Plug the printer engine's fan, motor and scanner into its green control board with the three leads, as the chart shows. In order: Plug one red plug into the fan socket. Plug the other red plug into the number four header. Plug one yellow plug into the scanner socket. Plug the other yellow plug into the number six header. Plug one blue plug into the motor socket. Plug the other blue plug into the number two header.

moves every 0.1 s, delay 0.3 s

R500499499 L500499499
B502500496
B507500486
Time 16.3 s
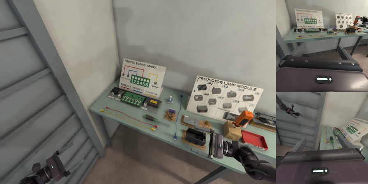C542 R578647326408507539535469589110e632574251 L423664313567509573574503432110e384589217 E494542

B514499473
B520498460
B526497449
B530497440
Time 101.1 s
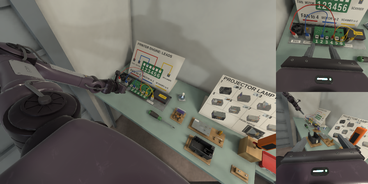C552 R625644248463507593588469537110e609571157 L483658388542569559582500443050e409553322 E540552

hold
hold
hold
hold
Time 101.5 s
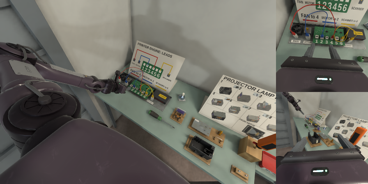C552 R625644248463507593588469537110e609571157 L483658388542569559582500443050e409553322 E540552

done
